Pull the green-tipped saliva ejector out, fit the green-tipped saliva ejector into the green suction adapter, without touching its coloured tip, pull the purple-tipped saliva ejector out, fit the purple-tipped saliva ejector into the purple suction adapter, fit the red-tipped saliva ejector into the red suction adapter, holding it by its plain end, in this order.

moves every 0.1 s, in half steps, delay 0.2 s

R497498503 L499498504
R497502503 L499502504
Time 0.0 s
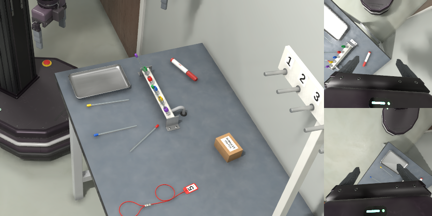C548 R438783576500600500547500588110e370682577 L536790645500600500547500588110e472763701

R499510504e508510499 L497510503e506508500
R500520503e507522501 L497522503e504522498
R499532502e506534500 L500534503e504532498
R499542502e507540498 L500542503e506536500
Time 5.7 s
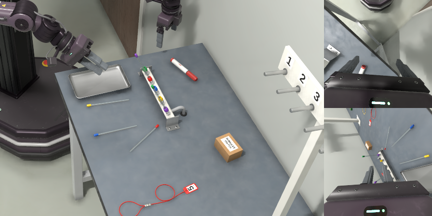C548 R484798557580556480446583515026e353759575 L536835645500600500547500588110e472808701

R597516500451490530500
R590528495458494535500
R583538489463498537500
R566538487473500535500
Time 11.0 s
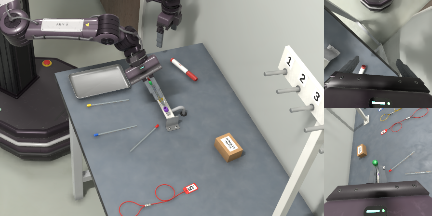C548 R526814546554569452416543466005e412775577 L535835645500600500547500588110e472808701

hold
hold
R477496502497500497500
R456496502495498496500
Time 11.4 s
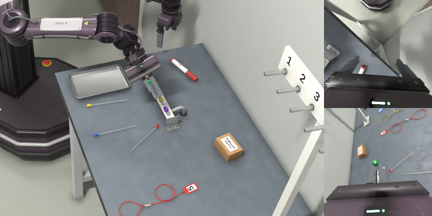C548 R526813546554569452416542466005e412775577 L536835645500600500547500588110e472808701

R437494513494490495500
R423494529490482494500
R424496553485472493500
R434496572484464494500
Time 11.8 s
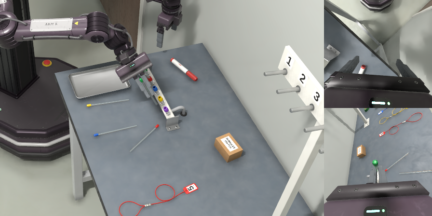C548 R518812547557566452418543462005e401776573 L536835645500600500547500588110e472808701

R446496586481458495500
R458496593478454495500
R471498596477452493500
R486498595478452492500
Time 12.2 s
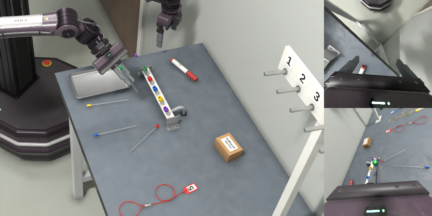C548 R503811561572558461433541438005e377773570 L536835645500600500547500588110e472808701

R504498592478452492500
R520498588480452493500
R538500573483456496500e528512498
R547502556488462498500
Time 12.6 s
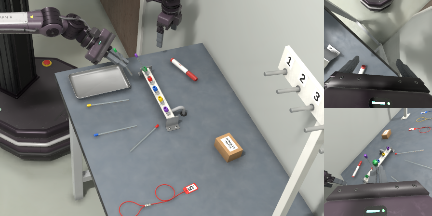C548 R499811581585548480463530412005e367771571 L536835645500600500547500588110e472808701

R540510536493476499500
R523518519497490500500
R508510509
hold
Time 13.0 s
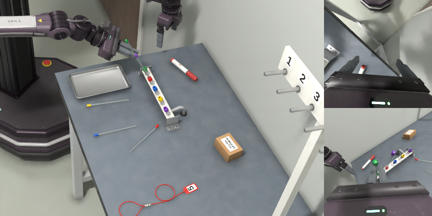C548 R508813593589546499488521403006e374774571 L536835645500600500547500588110e472808701

hold
hold
hold
hold
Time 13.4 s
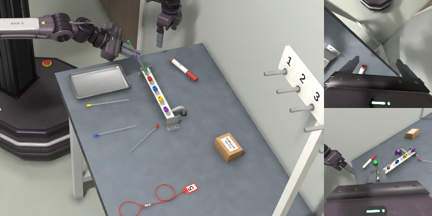C548 R509814594589546500490521403006e375775571 L536835645500600500547500588110e472808701

R500498500
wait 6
R500500503
R503504505
R502508507
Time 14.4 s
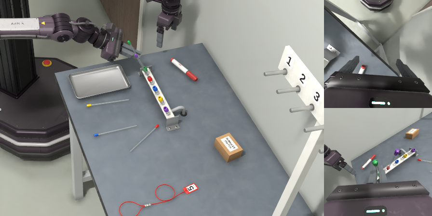C548 R510814594589546500490521403006e375775571 L536835645500600500547500588110e472808701

R500508506
R502508504
R502510504500498500500
R503512505
